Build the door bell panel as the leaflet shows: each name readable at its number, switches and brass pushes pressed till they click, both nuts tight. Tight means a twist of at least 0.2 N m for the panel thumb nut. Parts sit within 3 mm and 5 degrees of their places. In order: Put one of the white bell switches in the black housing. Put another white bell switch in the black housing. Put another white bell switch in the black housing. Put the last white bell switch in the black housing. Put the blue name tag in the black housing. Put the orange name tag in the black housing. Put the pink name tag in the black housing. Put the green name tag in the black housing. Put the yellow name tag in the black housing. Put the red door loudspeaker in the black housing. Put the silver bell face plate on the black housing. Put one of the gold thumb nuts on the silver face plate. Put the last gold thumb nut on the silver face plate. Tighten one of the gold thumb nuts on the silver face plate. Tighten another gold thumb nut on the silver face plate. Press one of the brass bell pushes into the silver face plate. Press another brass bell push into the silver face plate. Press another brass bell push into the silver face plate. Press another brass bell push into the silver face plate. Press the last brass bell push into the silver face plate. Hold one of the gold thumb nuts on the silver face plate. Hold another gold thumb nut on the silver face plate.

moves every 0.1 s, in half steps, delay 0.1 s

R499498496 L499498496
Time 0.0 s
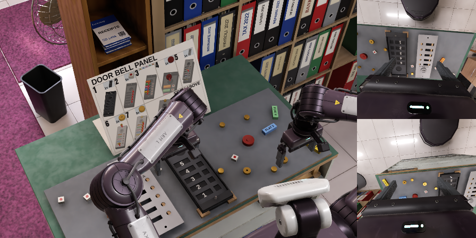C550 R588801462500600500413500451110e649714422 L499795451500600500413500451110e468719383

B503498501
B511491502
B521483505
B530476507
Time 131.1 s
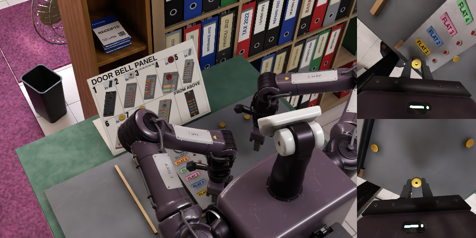C550 R561844506500600500524500597025e628748498 L531849456500600500557500582024e480730432

R392496521502452501500 L500500498500612500500
R391498519500452502500 L500500498502612500500e523482500
R391498519500450500500 L500500498502612500500e515490500
R392498521502450500500 L500500498500612500500e502502501
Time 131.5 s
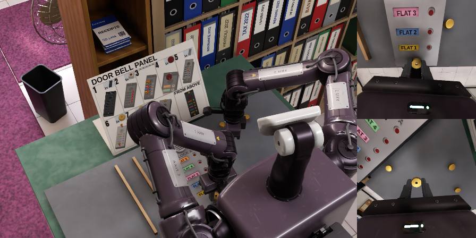C550 R540844511500600500491500600025e604746501 L531849456500600500598500520024e485725432

R394498520502452501500 L500500498500612500500e496504501
R393496519500452502500 L500500498502612500500e504500501
R395496518500454500500 L500500498500614500500e498502500
R400498519502456500500 L500500498500614500500e494508501
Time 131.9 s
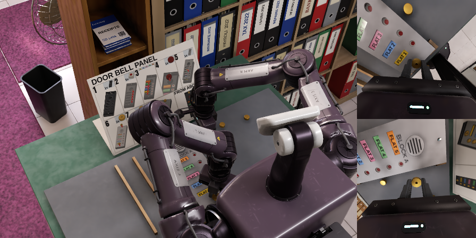C550 R516844516500600500455500589025e579747497 L531849456500600500579500439024e485725432

R409498517502458501500 L500500498502612500500e500500500
R425498515500466502500 L500500498500612500500e498502500
R447498511500474502500 L500500498500612500500e496506501
R464498505502484501500 L500500498500612500500e500500500
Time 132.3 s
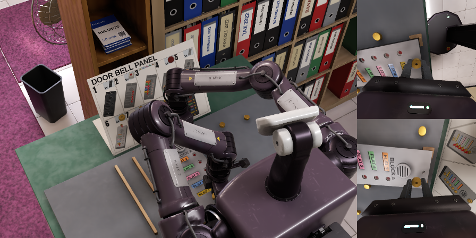C550 R497844520500600500431500573025e559750487 L531849456500600500504500400024e485726432

R482498501502492500500 L500500498500602500500e496506501
R496498499500496500500 L500500498500584500500
L500500498500556500500
L500500498500526500500
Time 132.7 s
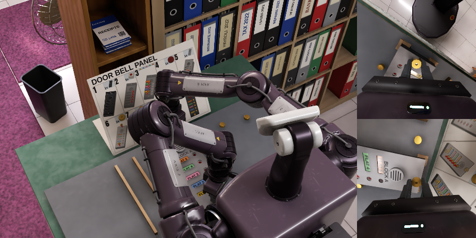C550 R493844521500600500427500568025e555751484 L531849456500600500436500424024e486724432

hold
hold
hold
hold
R505498495
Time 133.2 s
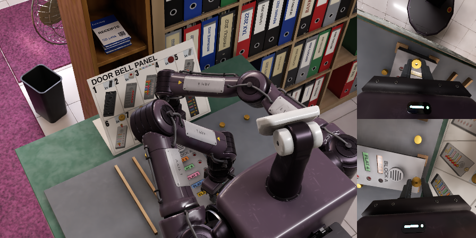C550 R493844521500600500427500568025e556751484 L531849456500600500433500426024e487724432

hold
hold
R503498497
hold
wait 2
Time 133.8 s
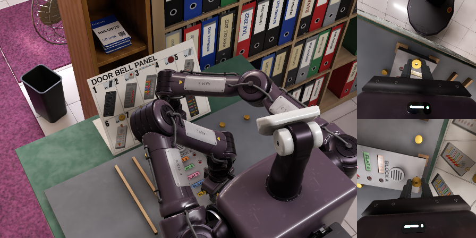C550 R493844521500600500427500568025e556751485 L531849456500600500433500426024e487724432

hold
hold
hold
hold
L500500498500500500511
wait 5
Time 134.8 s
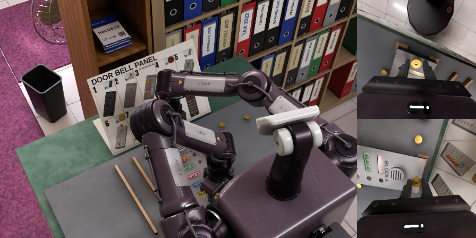C550 R493844521500600500427500568025e556751485 L531850456500600500433500425035e487724432

R503500497 L501498498500486500500
R503508497 L501498498500460502500
R503514497 L501498498500432502500
R503516497 L501500498502406500500
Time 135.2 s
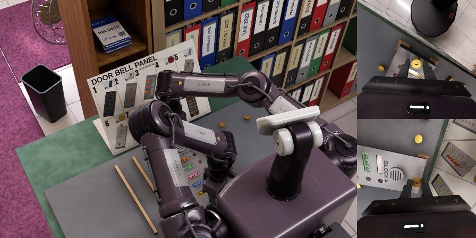C550 R493846521500600500427500568025e556752484 L531849456500600500458500409035e484727432

R503512497 L500500500502392500500
R504504499 L500500498500388500500
L500498498500388500500
R500498498 L501498498500388500500
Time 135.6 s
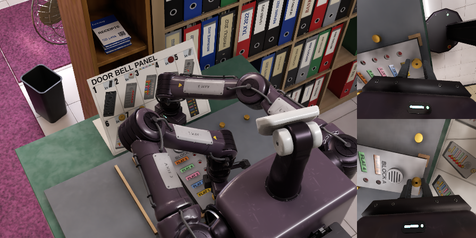C550 R493848521500600500427500568025e555753484 L531849456500600500550500413035e477735432

R499498496 L501500498500388500500
R500498494 L500500498500388500500
R504498493 L500500498500388500500
R507498494 L501500498500386500500e487528497
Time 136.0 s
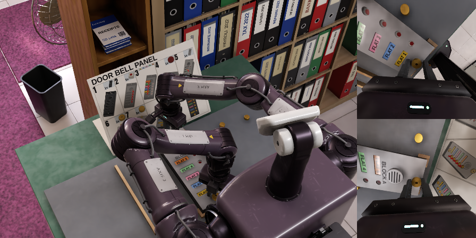C550 R493848521500600500427500568025e556753484 L531850456500600500596500472035e472744431

R508500498 L501498498500386500500
R506498500 L501498498500388502500
R502502500 L501500498500388502500
R501506498 L501500498500388500500
